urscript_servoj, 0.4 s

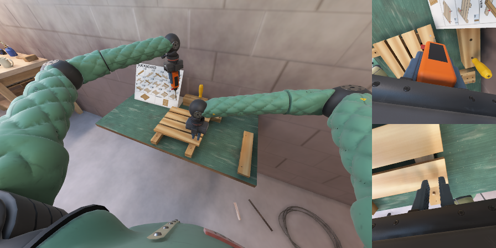R joints 87 26 -103 118 -100 79 -75, 591 43 80, 0 0 -100, -21 -98 1, 19. L joints 89 41 -84 88 89 -95 94, 883 230 265, 1 -1 -100, 73 -68 1, 42. Torso joints 687. Base. Head 11 45. Camera 144 18 647, 68 13 -72, 18 -98 0
servoj([1.5123, 0.4562, -1.7997, 2.0562, -1.7438, 1.3737, -1.3045]) # right
rq_move(211) # right
servoj([1.5599, 0.7125, -1.4687, 1.5362, 1.5531, -1.6496, 1.6467]) # left
rq_move(158) # left
set_torso([0.687])
set_base([0.000, 0.000, 0.0000])
set_head([0.1843, 0.7904])

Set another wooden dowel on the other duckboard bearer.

servoj([1.5214, 0.5176, -1.7796, 1.9022, -1.6994, 1.3644, -1.5252]) # right
servoj([1.5605, 0.7139, -1.4682, 1.5379, 1.5535, -1.6500, 1.6469]) # left
rq_move(181) # left
set_base([0.000, 0.000, 0.0004])
set_head([0.1832, 0.7901])
